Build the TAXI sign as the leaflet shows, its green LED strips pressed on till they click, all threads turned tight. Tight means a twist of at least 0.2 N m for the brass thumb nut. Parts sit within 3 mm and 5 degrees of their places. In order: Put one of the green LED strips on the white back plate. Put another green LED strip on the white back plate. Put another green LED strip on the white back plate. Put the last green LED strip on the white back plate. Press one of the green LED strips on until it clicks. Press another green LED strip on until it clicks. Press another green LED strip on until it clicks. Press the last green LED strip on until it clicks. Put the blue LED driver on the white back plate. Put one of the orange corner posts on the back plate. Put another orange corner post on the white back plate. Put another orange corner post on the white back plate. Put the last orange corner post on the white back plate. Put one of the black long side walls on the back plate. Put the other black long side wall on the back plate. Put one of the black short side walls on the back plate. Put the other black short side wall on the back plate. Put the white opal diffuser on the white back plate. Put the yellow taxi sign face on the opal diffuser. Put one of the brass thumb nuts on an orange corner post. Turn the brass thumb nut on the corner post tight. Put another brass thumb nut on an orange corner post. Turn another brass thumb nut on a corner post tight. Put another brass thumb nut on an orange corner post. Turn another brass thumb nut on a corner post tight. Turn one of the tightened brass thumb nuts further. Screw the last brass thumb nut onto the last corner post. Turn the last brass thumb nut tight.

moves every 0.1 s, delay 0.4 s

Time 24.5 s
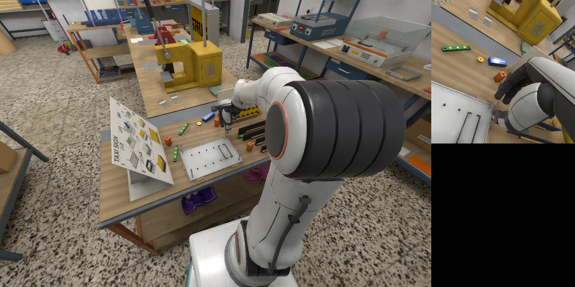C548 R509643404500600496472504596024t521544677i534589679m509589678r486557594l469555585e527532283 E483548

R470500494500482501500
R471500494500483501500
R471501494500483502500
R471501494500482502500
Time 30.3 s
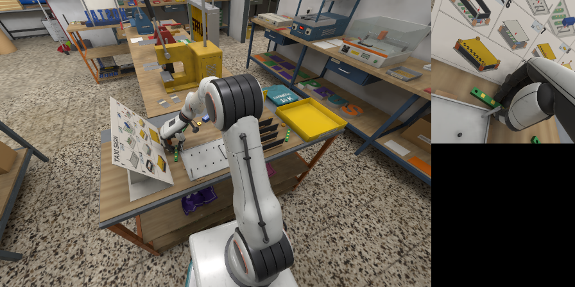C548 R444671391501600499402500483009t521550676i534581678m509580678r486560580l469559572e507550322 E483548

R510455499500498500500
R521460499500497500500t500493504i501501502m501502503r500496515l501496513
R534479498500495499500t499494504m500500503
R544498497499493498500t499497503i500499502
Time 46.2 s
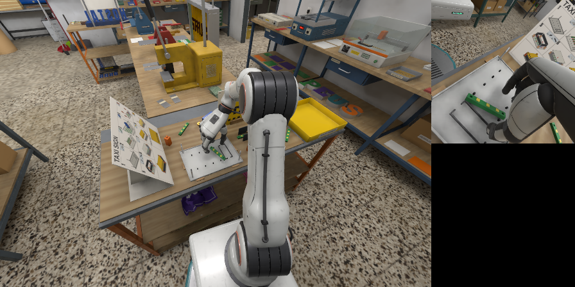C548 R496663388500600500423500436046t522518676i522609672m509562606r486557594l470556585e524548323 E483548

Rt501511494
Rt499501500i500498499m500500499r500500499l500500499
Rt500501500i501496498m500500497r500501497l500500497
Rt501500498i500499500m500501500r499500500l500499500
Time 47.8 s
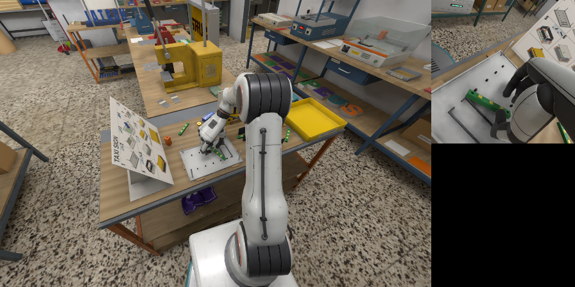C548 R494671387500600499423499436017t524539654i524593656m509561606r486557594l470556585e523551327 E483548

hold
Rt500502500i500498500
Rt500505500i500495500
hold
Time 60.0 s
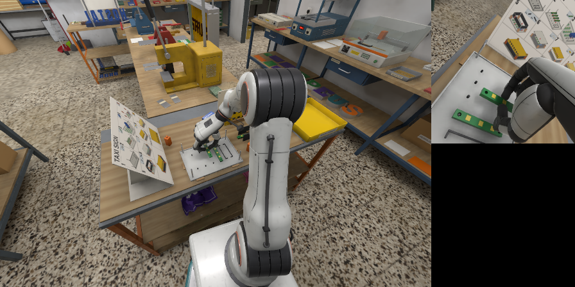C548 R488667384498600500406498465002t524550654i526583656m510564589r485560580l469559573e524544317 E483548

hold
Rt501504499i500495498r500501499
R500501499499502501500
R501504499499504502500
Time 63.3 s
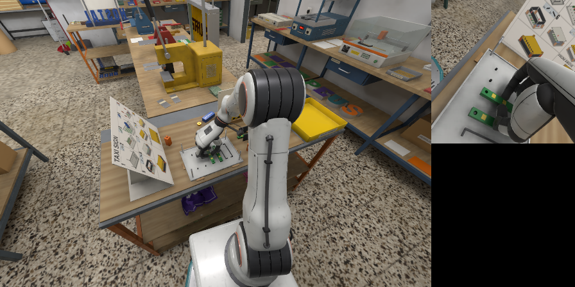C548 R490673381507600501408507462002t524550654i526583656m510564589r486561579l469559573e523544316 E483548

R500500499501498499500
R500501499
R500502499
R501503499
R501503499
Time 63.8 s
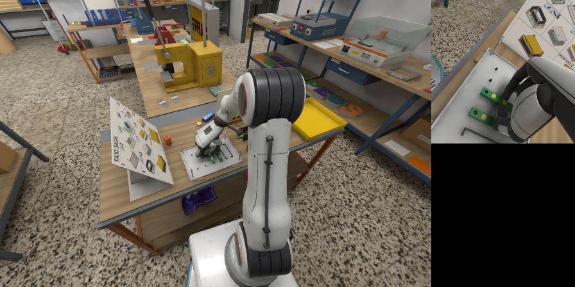C548 R490673381507600501408507462002t524550654i526583656m510564589r486561579l469559573e523543316 E483548

hold
hold
hold
Rt501502499i501497498
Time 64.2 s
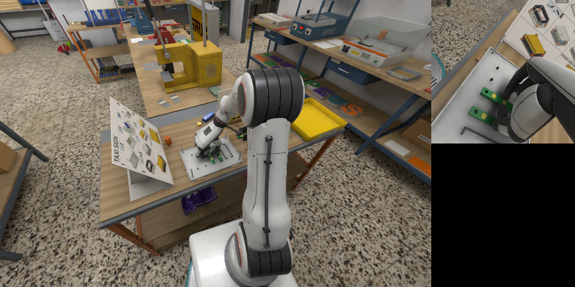C548 R490674381508600502409508461002t524550654i526583656m510564589r486561579l469559573e522544316 E483548

Rt500501500i500499500
Rt500499500i500501500
Rt500498500i500502500
Rt500497500
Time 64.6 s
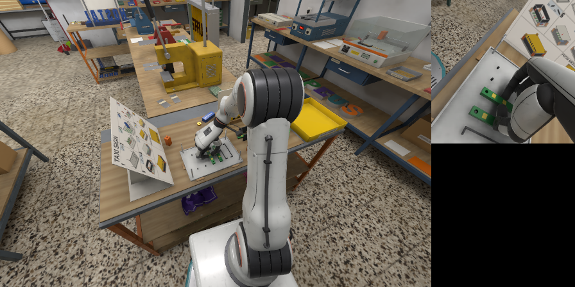C548 R490674381508600502408508461002t524550654i526583656m510564589r486561579l469559573e522544316 E483548

Ri500501500
hold
hold
R501495499t500498501
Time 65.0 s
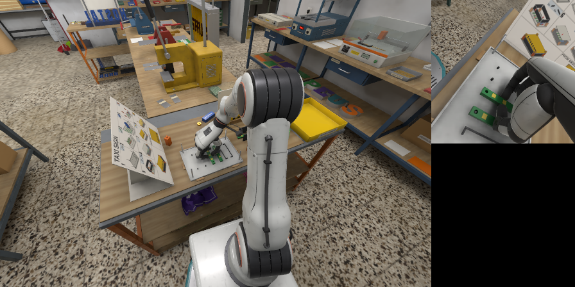C548 R490674381508600502409508461004t524549654i525585656m510564589r486561579l469559573e522544316 E483548

R501485499t500497501
R502473500t500499500m500499504r500499502l500499502
R507464502500501500500m500498509r501496505l500500504
R518467505499504500500t500497500i499504500m500497511r500498508l500499505
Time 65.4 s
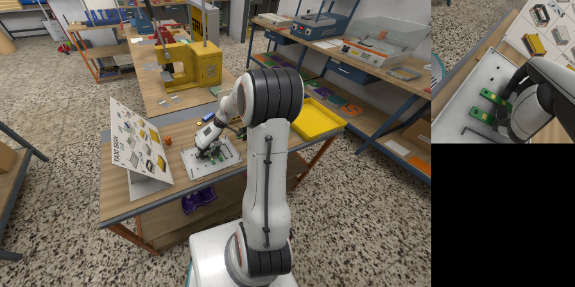C548 R490674381508600502409508461005t524548654i525586656m510564589r486561579l469559573e522544316 E483548

R533478511499507501500m499500509r500499505l502496506
R545489516499509501500t500498500m499501507r500500503l502496505
R550497517500510501500m500500503r500500503l501498504
R551500517500511501500m500500503r500500503
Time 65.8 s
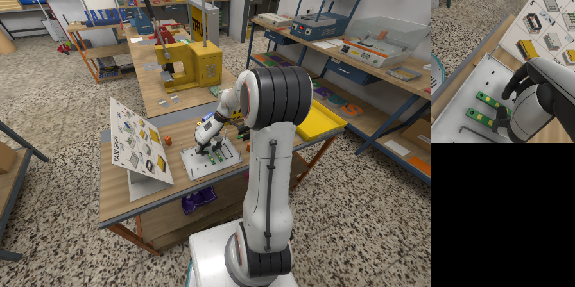C548 R492664381508600503408508461006t524546654i525586656m510562593r486559582l468559575e523541311 E483548

R550500517500511500500r500500503l500500502
R550500517500510500500r500500503l500500502
R549500516500510500500m500501501r500500503
R550500517500510500500
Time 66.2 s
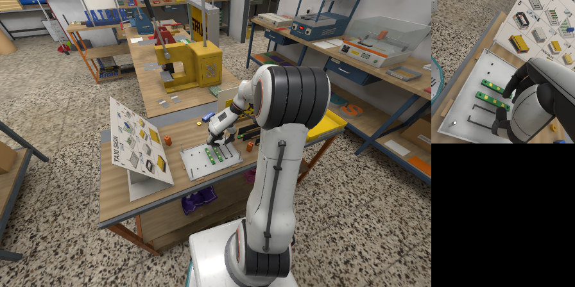C548 R508658387506600501404506473011t524544654i525590657m509561603r486557589l470555581e530540311 E483548

R550500517501510500500
R549500516501510500500
R549500516501510500500
R548500516500510500500
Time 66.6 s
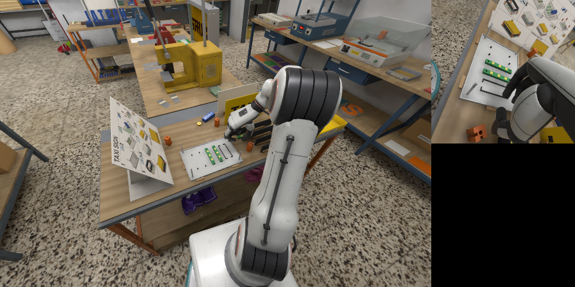C548 R530658395504600500401504489011t524544654i525590657m509561605r486557593l469555584e538544315 E483548

R548500516500510500500
R549499517501510500500
R548499516501510500500
R548500516501510500500
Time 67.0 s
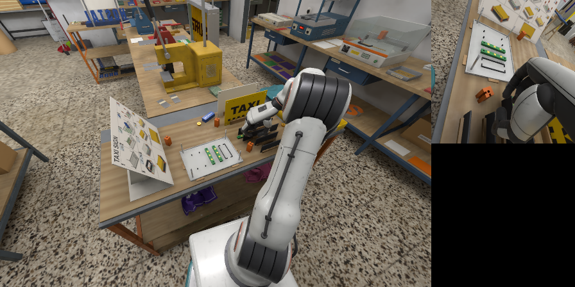C548 R551658403502600500400502504011t524544654i525590657m509562605r486557593l469555584e548549320 E483548

R547500516501510500500
R547501516501510500500
R547504516501510500500
R540511514501508500500
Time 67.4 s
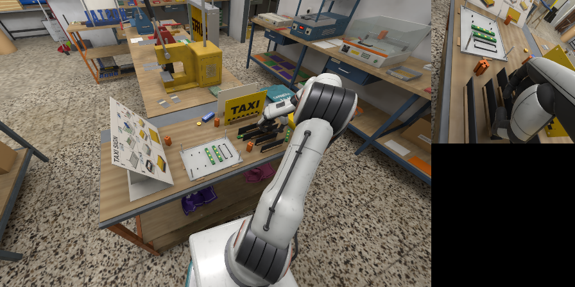C548 R573658411501600499402501520011t524544654i525590657m509562605r486557593l469555584e558557325 E483548

R529519510501506499500
R518523506501504499500
R509523503501502499500
R502518501
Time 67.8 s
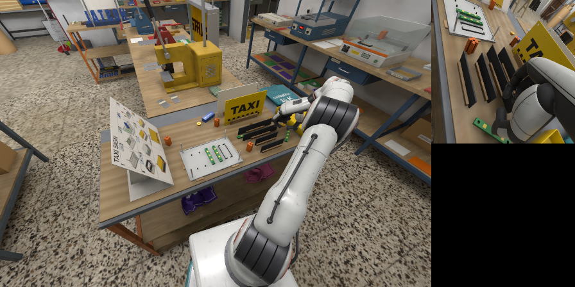C548 R593659418499600499406499534011t524544654i525590657m509562605r486557593l469555584e569570330 E483548

R499508500
hold
hold
hold
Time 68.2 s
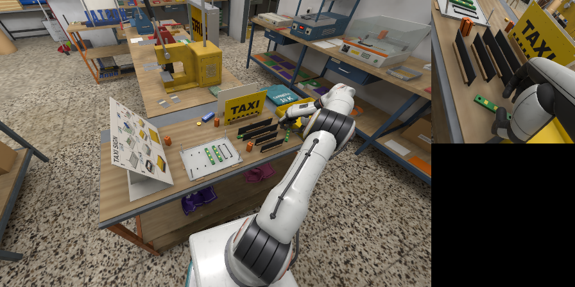C548 R603669421498600499409499540011t524544654i525590657m509562605r486557593l469555584e575580333 E483548

hold
hold
R498498499
hold
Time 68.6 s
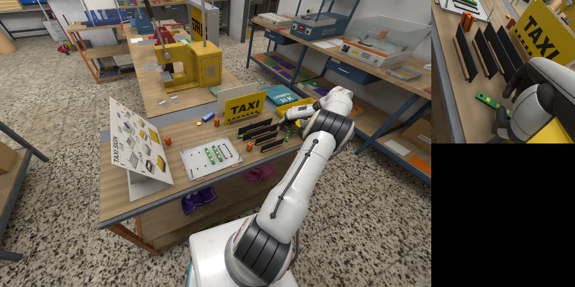C548 R603671422499600499409499540011t524544654i525590657m509562605r486557593l469555584e575581334 E483548

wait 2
R499508498
R499516498500501499500
R499517498
R499510499
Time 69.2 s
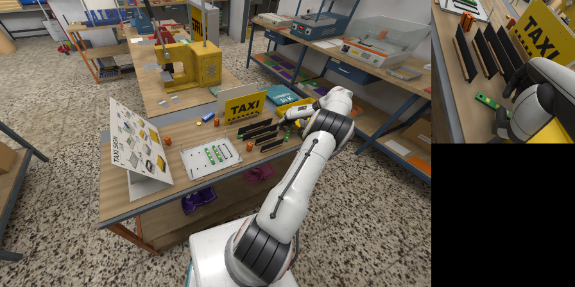C548 R602671422499600499409499540011t524544654i525590657m509562605r486557593l469555584e575580334 E483548

R500505499
hold
hold
Rt500505500i500496501
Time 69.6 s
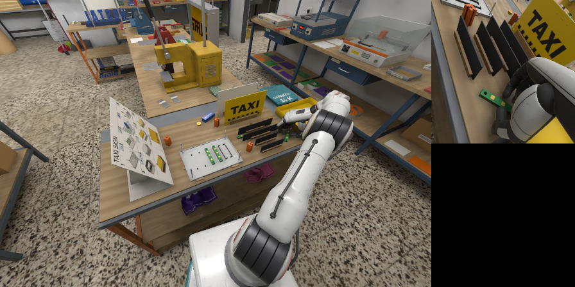C548 R602677421500600499409500541011t524544654i525590657m509562605r486557593l469555584e575581334 E483548

hold
hold
Rt500502500i500495500
Rt500502500i501495500
Rt500502500i501495500
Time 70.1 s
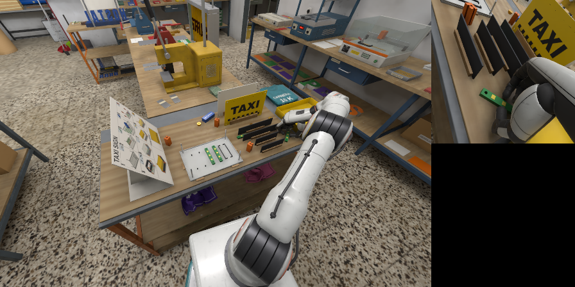C548 R602677422499600500409500541008t524546654i525589656m509562605r486557593l469555584e576582334 E483548

Rt500503500i500495500
Rt500499499i500499499
Rt500502498i500497498m500500497r500500498l501501498
Rt501503498i501496498m500499495r500500496l501501496
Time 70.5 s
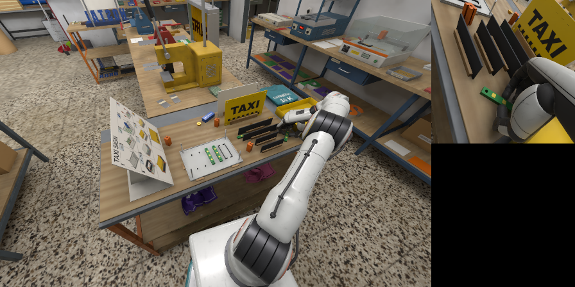C548 R602677422499600500409500541003t524549655i525585656m509562605r486557593l469555584e575582334 E483548

Rm500500495r500500496
Rt501504499m500500495r500500496l501501496
Rm500500496r500500496l501501497
Ri500496499m500500496r500501496l501501497
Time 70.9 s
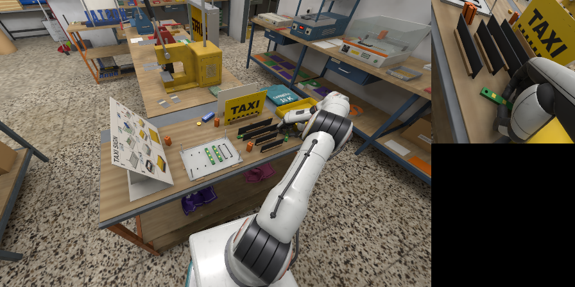C548 R602677422499600499409500541002t524550654i525584655m509562603r486558592l470556583e575582334 E483548

Rm500500496r499501496l500501497
R500498498m500500496r499501496l500501497
R500493498m500500496r499501496l500501497
R499488499
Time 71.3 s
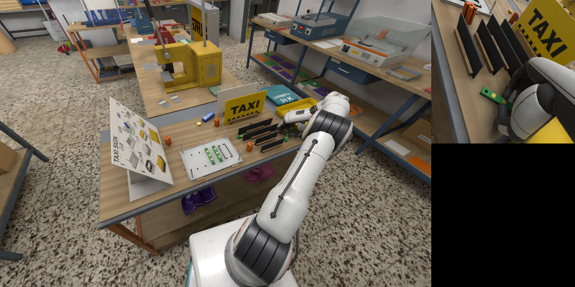C548 R602677422500600499409500541001t525551654i526584655m509562597r486558587l470557578e575582334 E483548

R499483499i501496499m500501497r500502497l500501498
R499475499
R499464499t500504499m500502498r500502498
R490459496500498500500
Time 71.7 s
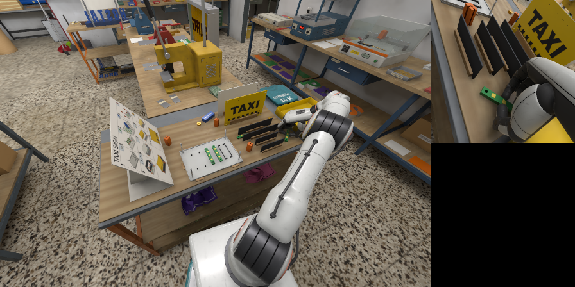C548 R602676421500600499409500541001t525550654i525583656m509562592r486559582l469558574e575581334 E483548

R476462490499495500500
R462472486499493499500
R453485483499491498500t501505498i501495498
R449495481499490499500
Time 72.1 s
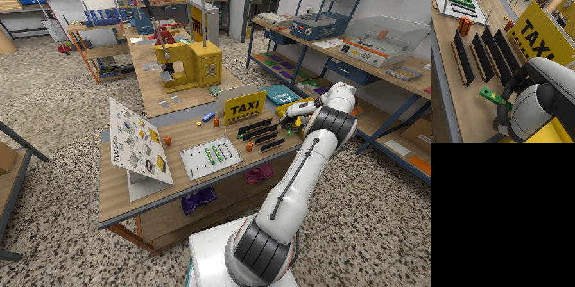C548 R602664421500600500409500541002t524550654i526583656m509564589r486561580l469559572e574577332 E483548

R448498480499490499500
R449498480499491499500
R448498481499491500500
R448499481499490500500
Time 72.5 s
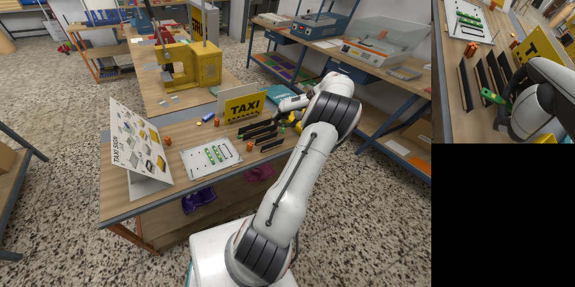C548 R585654415502600500405502530002t524550654i526583656m509564589r486561579l469559572e565563327 E483548

R448499480499490499500
R447499480500490499500
R449499481500490500500
R449499480499490500500
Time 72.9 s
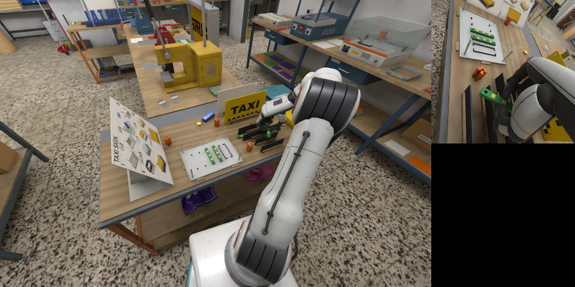C548 R563653407504600500401504516002t524550654i526583656m509564589r486561579l469559572e553551321 E483548

R449498481499491499500
R448499480499491499500
R450499481499490500500
R449499481500490500500
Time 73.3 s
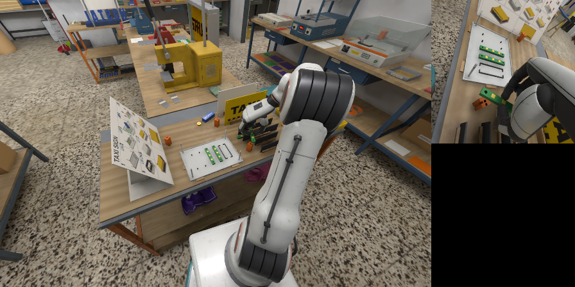C548 R541653399507600501400507501002t525551654i526583656m509564589r486561579l469559572e542544315 E483548

R449498481500490499500
R450498480499491499500
R450498481499491500500
R450501482500491500500
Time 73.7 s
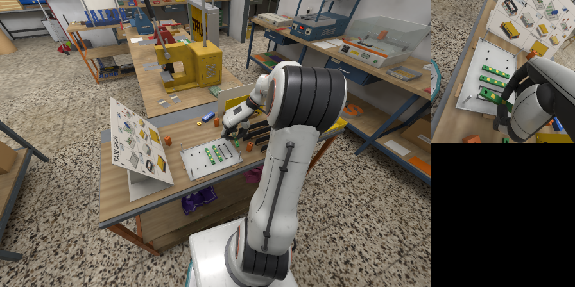C548 R519653391509600502401509486002t525551654i526583656m509564589r486561579l469559572e533540309 E483548

R454506483500491500500
R461513484499492500500
R473520489500495501500
R484525494500497501500
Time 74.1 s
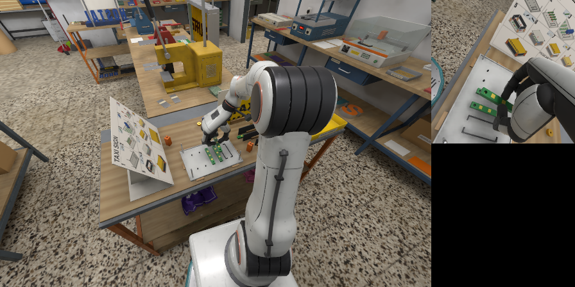C548 R497652383512599503405512472002t525551654i526583656m509564589r486561579l469559572e526537304 E483548

R492528497
R497529498
R500525499
R501517499
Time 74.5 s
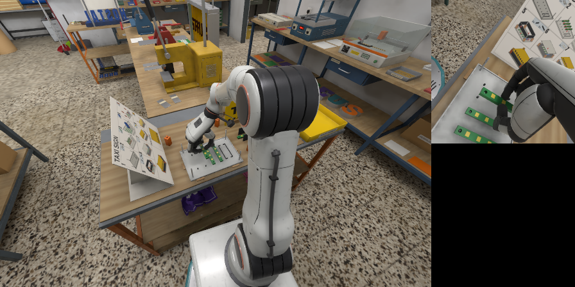C548 R482659377513599504408514462002t525551654i526583656m509564589r486561579l469559572e521538304 E483548

R501507499
hold
hold
hold
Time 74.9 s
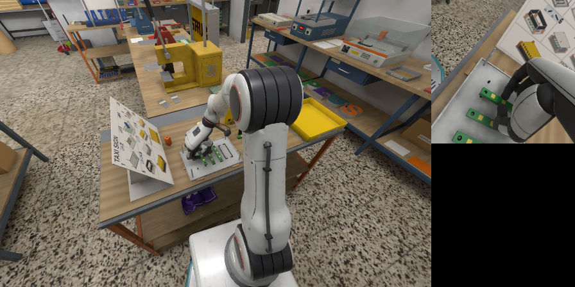C548 R480671376513599503409513462002t525551654i526583656m509564589r486561579l469559572e518541311 E483548

R501499500
R502499500
hold
hold
hold
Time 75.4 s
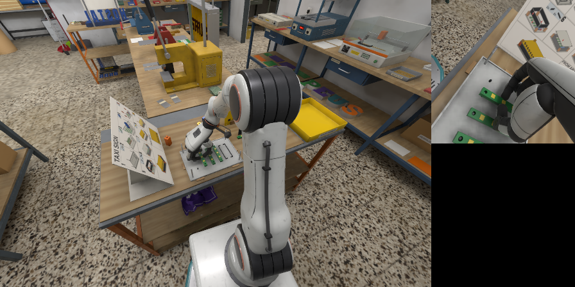C548 R480672376512599504408513462002t525551654i526583656m509564589r486561579l469559572e518541311 E483548

R501502499501500500500
R501504499502501499500
R500504499
R500503499501500500500
R501502499
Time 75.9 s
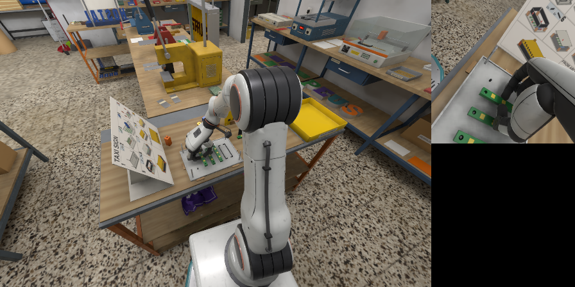C548 R481672377512599504408513462002t525551654i526583656m509564589r486561579l469559572e519541311 E483548

hold
hold
hold
Rt501502499i500497499
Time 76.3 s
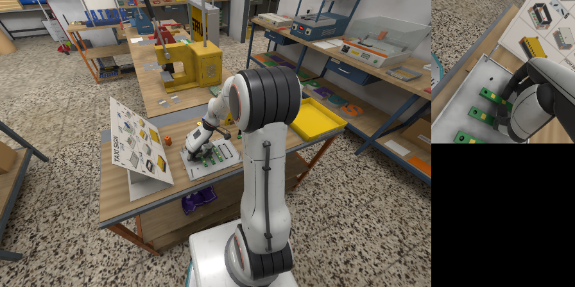C548 R481674377513599505408514463002t525551654i526583656m509564589r486561579l469559572e518541311 E483548

Rt501500500i500499500
Rt500499500i500501500
Rt500498500i500502500
Ri500502500
Ri500502500m500499502r500499501l500499501
Rt500499500m500499508r500498506l501498505
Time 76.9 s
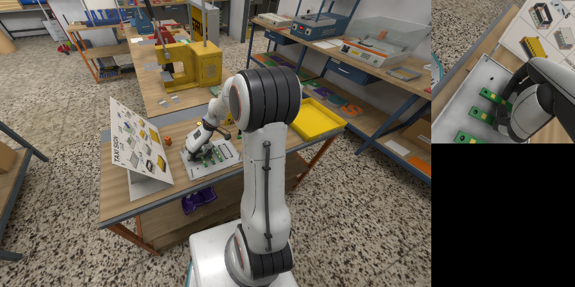C548 R481674377513599506408514463003t525550654i526583657m509564589r486561579l469559572e518541311 E483548

Rm500497510r500498505l500498504
Ri499500500m500498510r500498509l501498507
Rt500499500m500500508l500500505
R501494500501501500500r500499506l500500504
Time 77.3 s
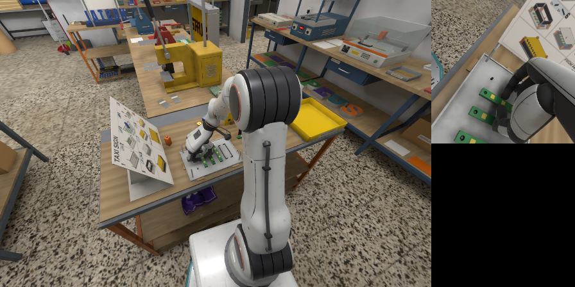C548 R481674377513599506408514463005t525548654i526586657m509564589r486560580l469559573e518541311 E483548

R501485501501504500500l501500502
R502481503503508500500t500498501i500502500m499500502r500500503l501500502
R504484505504513500500l501500502
R505487507505517500500t500498500m500500501l500499502
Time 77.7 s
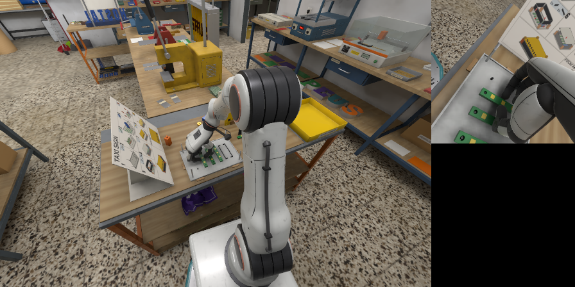C548 R481674377513599506408514463005t525547654i525586657m509561602r486557589l469556580e518541311 E483548

R505488508506518500500
R504487507506517500500
R504487507506517500500
R505487508507518499500l501500500
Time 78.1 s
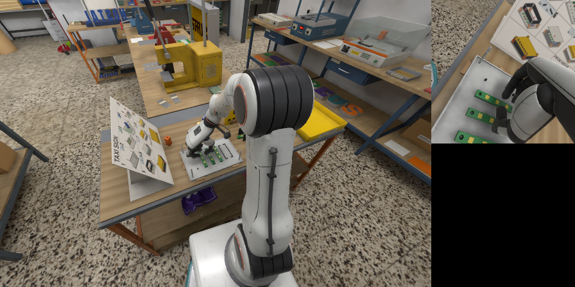C548 R482668379514599508405516475008t525546655i525588657m509562605r486557593l470557583e520538305 E483548

R505487508507518499500
R504487507506517500500
R504488507506517500500
R504487508506517499500
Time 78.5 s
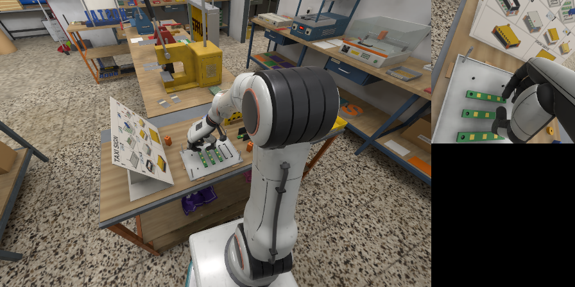C548 R484663383517598511401517503009t525545655i525588657m509562605r486557594l469555584e522535296 E483548

R504487508507517499500
R504488508506517499500
R504488507506517499500
R504488508506515499500
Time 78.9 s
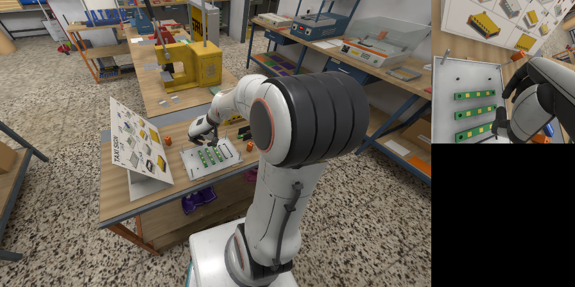C548 R486658386521597514406516531009t525545654i525588657m509562605r486557594l470556584e523532287 E483548

R503490506505514499500
R503491506505513499500
R503491506505513499500
R504492505504512499500
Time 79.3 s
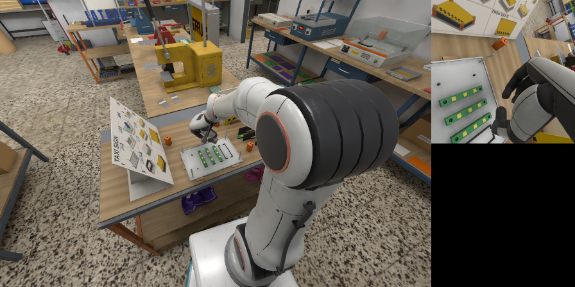C548 R488652391527595516419514556009t525545654i525588657m509562605r486557594l470556584e524531281 E483548

R503492506505512499500
R503494506505513499500
R503496506505514500500
R504499506504513499500
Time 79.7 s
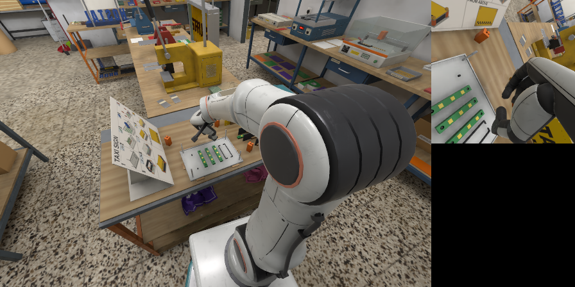C548 R489648394531594517432510573009t525545654i525588657m509562605r486557594l470556584e525531278 E483548

R503506505504511499500
R502510504503509499500
R502507501502505499500
hold
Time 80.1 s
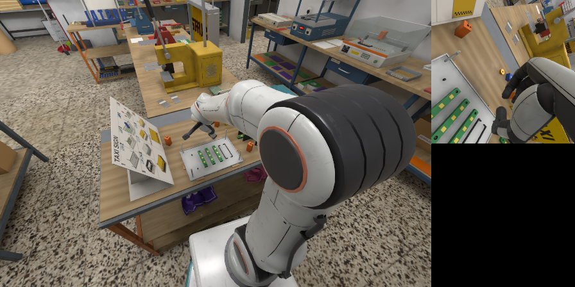C548 R491646396535592516448504585009t525545654i525588657m509562605r486557594l470556584e524531277 E483548

hold
hold
B500498500
B501489500
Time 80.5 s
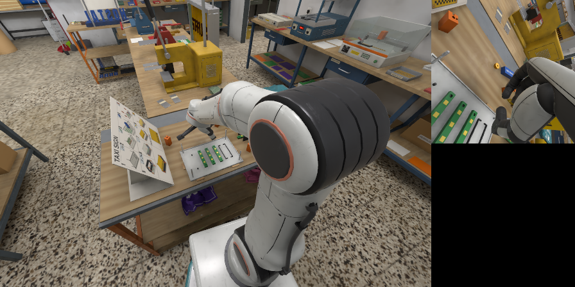C548 R492648398538591516460501592009t525545654i525588657m509562605r486557594l470556584e522531281 E483548

B503475500
B506460500
B507449500
B507444500
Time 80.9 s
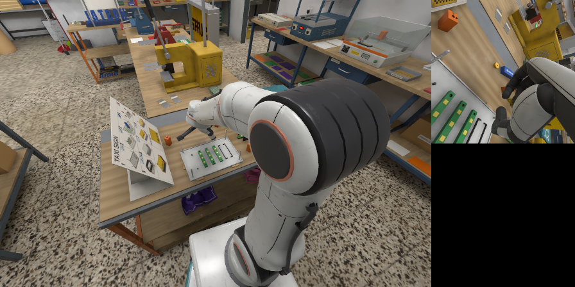C548 R492648398538591516460501592009t525545654i525588657m509562605r486557594l470556584e523531281 E483548

B507443500
B507447500
B506454500
B505465500
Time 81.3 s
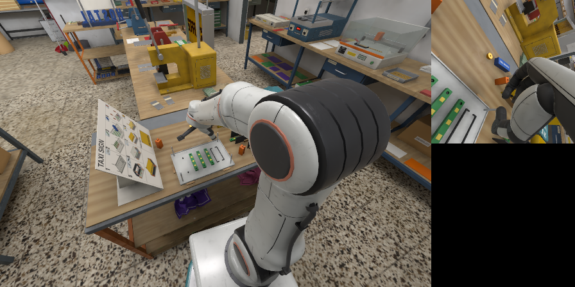C548 R492648398538591516460501592009t525545654i525588657m509562605r486557594l470556584e523531281 E483548

B503479500
hold
hold
hold
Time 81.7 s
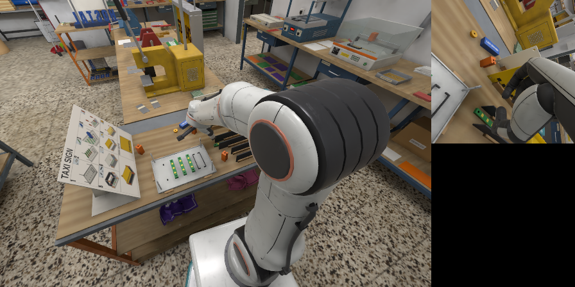C548 R491649398538591516460501592009t525545654i525588657m509562605r486557594l470556584e522531280 E483548

hold
hold
R500513499
R498526499
